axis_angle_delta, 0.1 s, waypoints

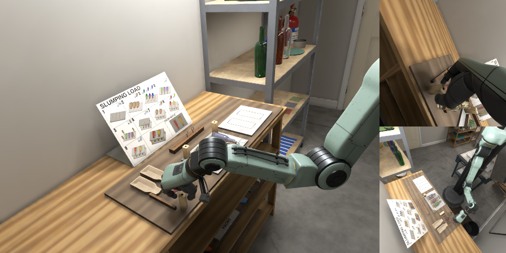R 614 273 67, 10 -33 -94, 96 27 0, 18, tips 19 30 149, 20 83 150, 8 52 89, -13 48 80. Base. Camera 219 786 697, 47 -73 -50, -86 -49 -10

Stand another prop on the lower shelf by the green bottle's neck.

position: -0.1 0.1 0.0; rotation: 0.88 0.35 -0.33 0.1; gripper: 1.9; thumb: 0.0 -0.1 0.1; index: 0.0 0.0 0.0; middle: -0.1 0.0 0.0; ring: 0.0 0.0 0.0
base: 0.0 0.0 0.0
